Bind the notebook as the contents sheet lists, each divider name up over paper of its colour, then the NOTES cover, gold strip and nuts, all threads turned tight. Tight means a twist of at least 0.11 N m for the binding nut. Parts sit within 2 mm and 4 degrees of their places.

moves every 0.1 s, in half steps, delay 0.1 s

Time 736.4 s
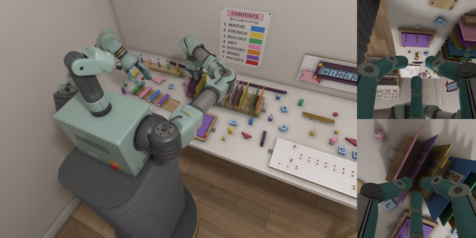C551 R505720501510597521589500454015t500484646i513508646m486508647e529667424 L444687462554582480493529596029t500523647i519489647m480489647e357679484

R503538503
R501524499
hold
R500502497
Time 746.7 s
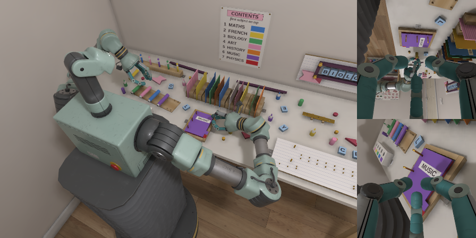C551 R528727430435549558546586479015t500484647i513508646m487508646e557697326 L445687462554582480493528596029t500523647i519489647m480489647e357679484

R590438531477502453500
R592440534476502451500
R595440534476502451500
R594442535476502451500
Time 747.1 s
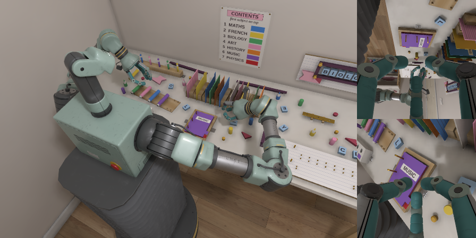C551 R543719435450570551565569469015t500484647i513508646m487508646e563687335 L445687462554582480493528596029t500523647i519489647m480489647e357679484

R595446539476502451500
R596456547477502450500
R597468556477502450500
R599480564479502451500
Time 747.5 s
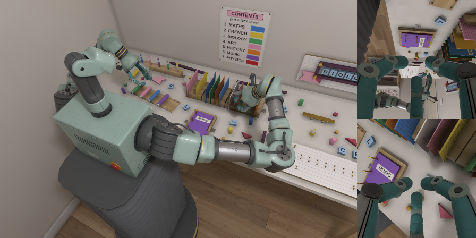C551 R558713441470586541579546461015t500484647i513508646m487508646e567680349 L445687462554582480493528596029t500523647i519489647m480489647e357679484

R601488569477502453500
R601494572476502451500
R603498574476502451500
R593508569479502454500
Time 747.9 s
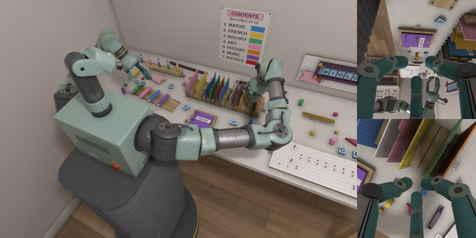C551 R575713452493595530587520456015t500484647i513508646m487508646e566673366 L445687462554582480493528596029t500523647i519489647m480489647e357679484

R578528559483500461500
R555546544488500470500
R535560528
R518560516
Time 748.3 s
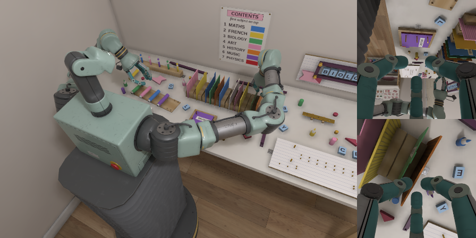C551 R586719460510597522589501454015t500484647i513508646m487508646e563671378 L445687462554582480493528596029t500523647i519489647m480489647e357679484

R507556507
R503540503
R499524501
hold
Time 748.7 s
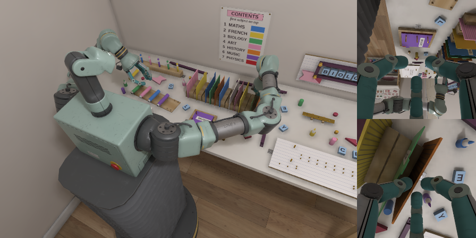C551 R587726461511597522589500454015t500484647i513508646m487508646e562675380 L445687462554582480493528596029t500523647i519489647m480489647e357679484

R497502500
hold
hold
hold
R499500499t500505500i497498500m504497500
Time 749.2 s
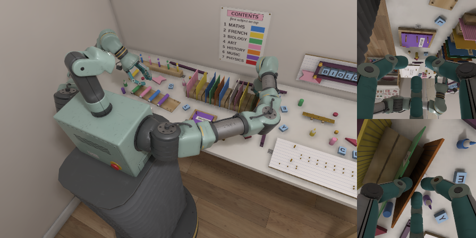C551 R587727461511597522589500454015t500484647i513508646m487508646e562675380 L445687462554582480493528596029t500523647i519489647m480489647e357679484

R499504499
Rt500505500i496497500m504497500
R499504499t500505500i496497500m505497500
Rt500500499i496497500m500500499
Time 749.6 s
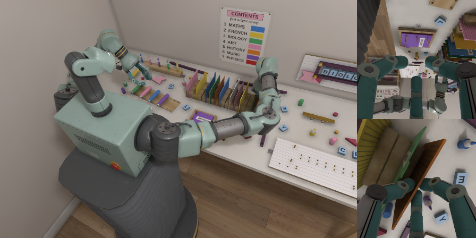C551 R587728461511597522589500454006t500489647i510506647m490506647e562675380 L445687462554582480493528596029t500523647i519489647m480489647e357679484

Rt500500499i496497500m499500499
Ri495497499
Rt500502499i498498498m501499499
Rt500506497i495496496m506496497
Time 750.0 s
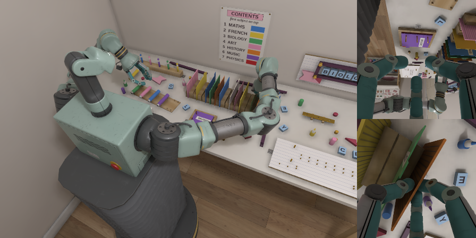C551 R587728461511597522589500454005t500488647i506505647m490506646e562676380 L445687462554582480493528596029t500523647i519489647m480489647e357679484

R497492497t500509496i492494494m510494495
R497470497t500510496i490493494m510494495e498494510
R497442497t500509496
R496406493i491493494
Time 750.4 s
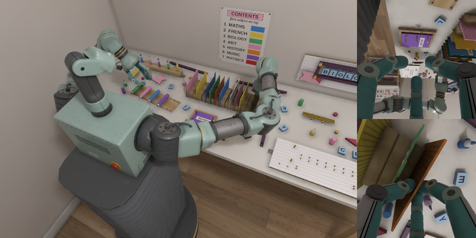C551 R587725461511597522589500454001t500490646i506505646m493505645e562675380 L445687462554582480493529596029t500523647i519489647m480489647e357679484

R492380486
R486360477
R478358468500500503500
R459378459505500511500
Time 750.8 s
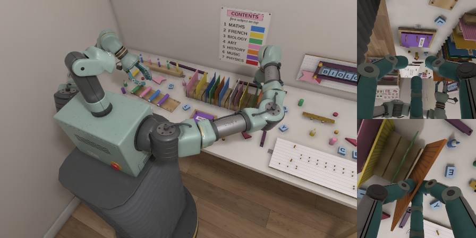C551 R586707459511597522589500454001t500490646i506505646m493505645e564665378 L445687462554582480493528596029t500523647i519489647m480489647e357679484

R439408453512500524500
R421452451517500536500
R409486451521500543500e513546432
R404510451523500547500
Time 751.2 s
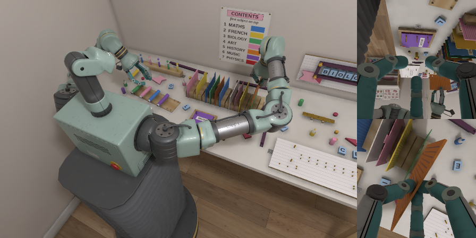C551 R575696452497596529588516455001t500490646i506505646m493505645e567663369 L445687462554582480493528596029t500523647i519489647m480489647e357679484

R401518451523500547500
R402520452524498549500
R399522452524498549500
R399522452524498549500
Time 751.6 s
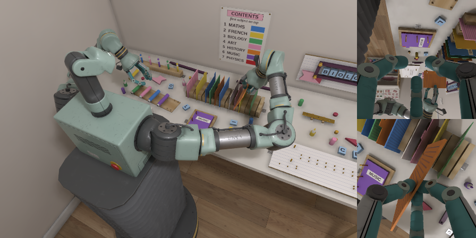C551 R560700446474587541581543459001t500490646i506505646m493505645e568674356 L445687462554582480493529596029t500523647i519489647m480489647e357679484

R399524452524500549500
R402526455524500549500
R406532459524500549500
R410542466524500549500e471572428
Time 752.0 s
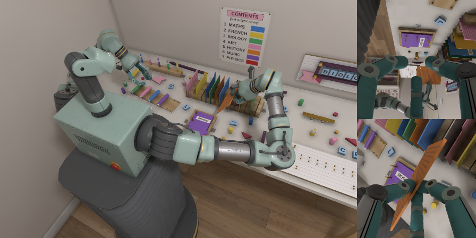C551 R544704439454572552567567467001t500490646i505505646m493505645e565683342 L445687462554582480493528596029t500523647i519489647m480489647e357679484

R417552474524498549500e464582438
R421560478525498550500
R427564481525500550500
R428566482524500549500
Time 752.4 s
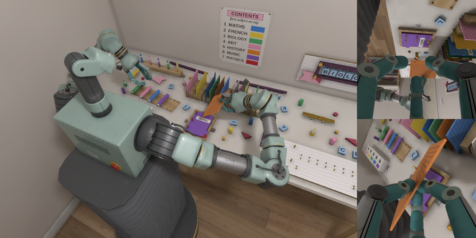C551 R532712436437550559547585478001t500490646i505505646m493505645e559696333 L445687462554582480493529596029t500523647i519489647m480489647e357679484

R428568482524500549500
R428568482524500549500
R430568484524500546500
R441566487520500539500
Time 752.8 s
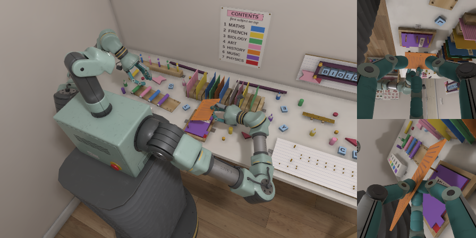C551 R521722434427525564524597490001t500490646i505505646m493505645e548712328 L445687462554582480493528596029t500523647i519489647m480489647e357679484

R454564489515500530500
R471556492509500519500
R482546495
R492530497
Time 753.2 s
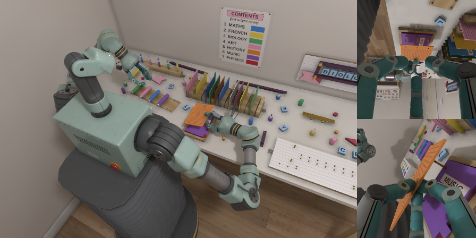C551 R515731433425511565511599496001t500490646i505505646m493505645e540721327 L445687462554582480493528596029t500523647i519489647m480489647e357679484

R496516498
hold
hold
hold
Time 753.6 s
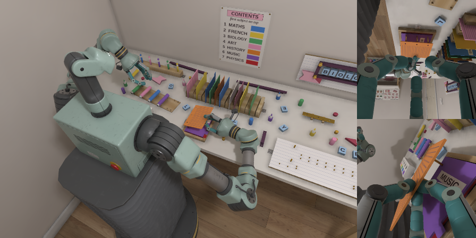C551 R515733433425510565511599497001t500490646i505505646m493505645e539722327 L445687462554582480493528596029t500523647i519489647m480489647e357679484

hold
R501502499
R503506500
R503510500500498500500
R500510500
R500510500
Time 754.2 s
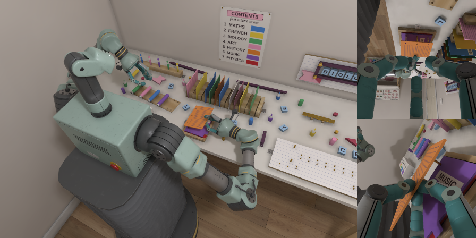C551 R516734433425510565511599497001t500490646i505505646m493505645e539722328 L445687462554582480493528596029t500523647i519489647m480489647e357679484

R499510499
R499514499499500499500
R496518498497500497500
R496514498
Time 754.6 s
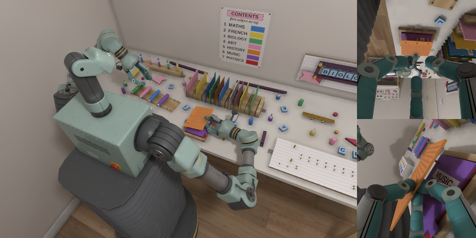C551 R516736433424511565511599496001t500490646i505505646m493505645e539723328 L445687462554582480493528596029t500523647i519489647m480489647e357679484

R497508500i492494495
hold
hold
hold
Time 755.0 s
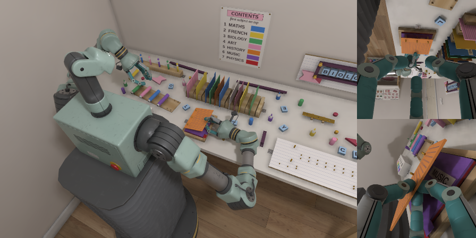C551 R515738433425512565512599495001t500490646i506505646m493505645e538723328 L445687462554582480493528596029t500523647i519489647m480489647e357679484

Rt500507497i494495496m506496496
Rt500502499i498498499m502498499
Rt500499500i501500500m499500500
Rt500498500i502501500m498501500
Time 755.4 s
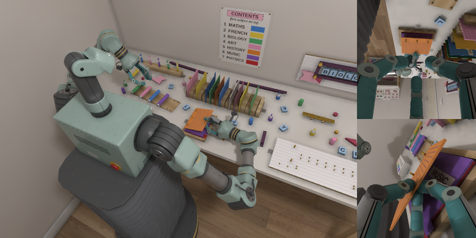C551 R515738433425512564512599495002t500489647i506505646m493505645e538723328 L445687462554582480493528596029t500523647i519489647m480489647e357679484

Rt500497500i503502500m497502500
Rt500497500i503502500m497502500
Ri503502500m497501500
Rm498501500
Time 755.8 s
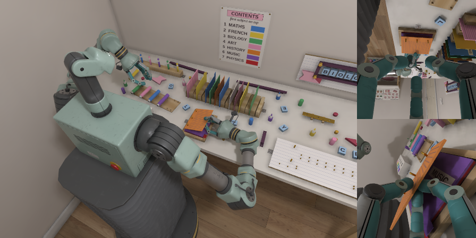C551 R515738433425512564512599495009t500485647i509507646m490507645e538723328 L445687462554582480493528596029t500523647i519489647m480489647e357679484

Rt500500499i501500500
hold
R500496497500500497500
R512492492497500494500
R527484485495500489500
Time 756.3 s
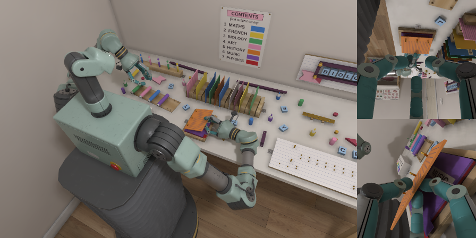C551 R515738433425512564512599495011t500485646i510508646m489508645e539722328 L445687462554582480493528596029t500523647i519489647m480489647e357679484

R539462480489500480500
R543440479487500471500
R537422490483500464500m500499500
R528414504480500458500i502501500
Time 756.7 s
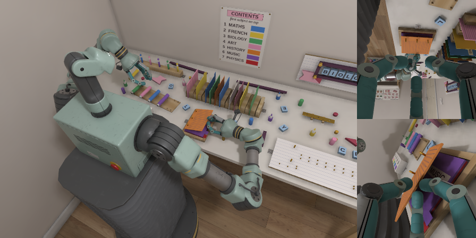C551 R521733431426524564522597490012t500485646i510508646m488508646e546713325 L445687462554582480493528596029t500523647i519489647m480489647e357679484

R516422526477500456500i503501500m499499500
R510436546477500453500i503500500
R508448558477502453500m498500501
R508452564479502454500
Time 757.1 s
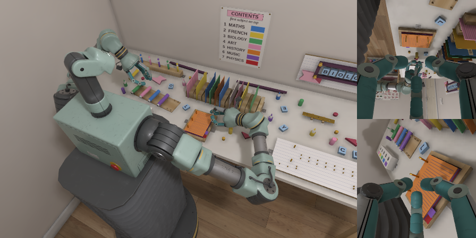C551 R524723435434547559544587479013t500485646i513508646m488507646e556701332 L445687462554582480493528596029t500523647i519489647m480489647e357679484

R507454565479502454500t500499501m499501501
R505454567479502454500
R507456568477502453500
R507456571477502453500
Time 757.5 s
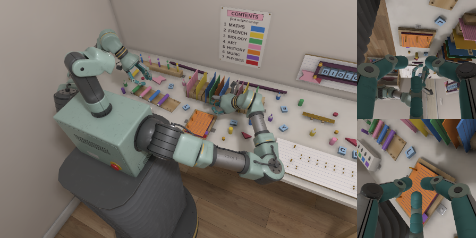C551 R526717444448568552563571469015t500484647i513508646m487508647e562694348 L445687462554582480493528596029t500523647i519489647m480489647e357679484

R509462574477502453500
R512468582477502453500
R516478590477502453500
R519486595477502453500
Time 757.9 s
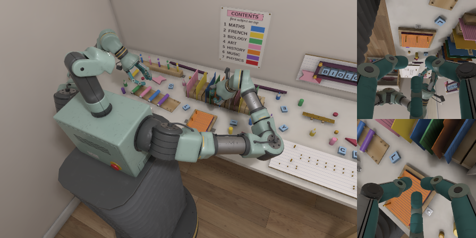C551 R528713456467584543577550461015t500484647i513508646m487508647e563685369 L445687462554582480493528596029t500523647i519489647m480489647e357679484

R521492598477500453500
R523496600479500451500
R524498601480500453500
R524504598479502454500e435444633
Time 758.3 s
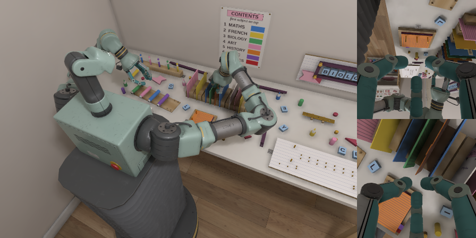C551 R532713471489594532586525456015t500484647i513508646m487508647e558674390 L445687462554582480493528596029t500523647i519489647m480489647e357679484

R520520585483502461500e438464609
R517540567487502469500e445476585
R513554543
R509560524
